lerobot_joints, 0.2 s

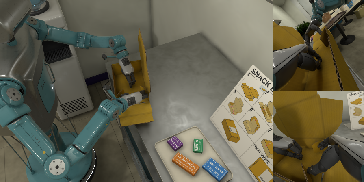R joints 43 40 -36 110 58 -49 60, 555 -94 899, -1 79 -62, 100 1 0, 79, tips 15 0 124, 21 94 125, 4 94 125. L joints 58 22 -45 92 69 -65 -25, 550 13 862, 9 -22 -97, -32 92 -23, 0, tips 17 -56 118, 22 -63 124, 5 -41 119. Torso joints 229. Base. Camera 546 -907 1788, 2 68 -73, 99 -12 -8
{"right_j1.pos": 43.5, "right_j2.pos": 40.1, "right_j3.pos": -36.0, "right_j4.pos": 109.7, "right_j5.pos": 57.6, "right_j6.pos": -48.5, "right_j7.pos": 59.6, "right_grip.pos": 82, "right_thumb_x.pos": 15.4, "right_thumb_y.pos": -0.2, "right_thumb_z.pos": 123.9, "right_index_x.pos": 20.6, "right_index_y.pos": 94.1, "right_index_z.pos": 125.3, "right_middle_x.pos": 4.2, "right_middle_y.pos": 93.7, "right_middle_z.pos": 125.5, "left_j1.pos": 58.2, "left_j2.pos": 21.8, "left_j3.pos": -45.0, "left_j4.pos": 92.3, "left_j5.pos": 68.6, "left_j6.pos": -64.6, "left_j7.pos": -25.4, "left_grip.pos": 0, "left_thumb_x.pos": 16.9, "left_thumb_y.pos": -56.4, "left_thumb_z.pos": 117.6, "left_index_x.pos": 21.7, "left_index_y.pos": -62.8, "left_index_z.pos": 123.9, "left_middle_x.pos": 4.7, "left_middle_y.pos": -41.5, "left_middle_z.pos": 119.1, "t1.pos": 228.8, "forward.pos": 0.0, "left.pos": 0.0, "turn_left.pos": 0.0}

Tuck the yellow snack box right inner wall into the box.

{"right_j1.pos": 43.0, "right_j2.pos": 43.6, "right_j3.pos": -34.4, "right_j4.pos": 109.3, "right_j5.pos": 62.9, "right_j6.pos": -47.5, "right_j7.pos": 56.2, "right_grip.pos": 63, "right_thumb_x.pos": 15.4, "right_thumb_y.pos": 12.1, "right_thumb_z.pos": 123.9, "right_index_x.pos": 21.1, "right_index_y.pos": 83.4, "right_index_z.pos": 125.3, "right_middle_x.pos": 4.2, "right_middle_y.pos": 83.5, "right_middle_z.pos": 125.5, "left_j1.pos": 57.6, "left_j2.pos": 21.9, "left_j3.pos": -45.2, "left_j4.pos": 91.6, "left_j5.pos": 68.6, "left_j6.pos": -64.6, "left_j7.pos": -25.9, "left_grip.pos": 0, "left_thumb_x.pos": 16.9, "left_thumb_y.pos": -57.4, "left_thumb_z.pos": 117.1, "left_index_x.pos": 20.7, "left_index_y.pos": -59.3, "left_index_z.pos": 122.9, "left_middle_x.pos": 4.7, "left_middle_y.pos": -44.5, "left_middle_z.pos": 122.6, "t1.pos": 228.3, "forward.pos": 0.1, "left.pos": -0.1, "turn_left.pos": 0.0}
